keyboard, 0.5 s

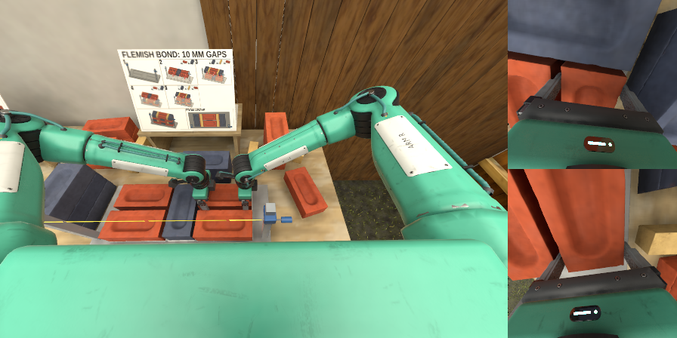R -32 656 302, -1 100 0, -1 0 100, 106. L -191 656 303, 0 100 0, -1 0 100, 105. Base. Head -1 56. Camera 735, 0 83 56, 100 0 0

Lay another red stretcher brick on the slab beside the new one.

R> a8 r58 w10 x1 L> a8 r58 w10
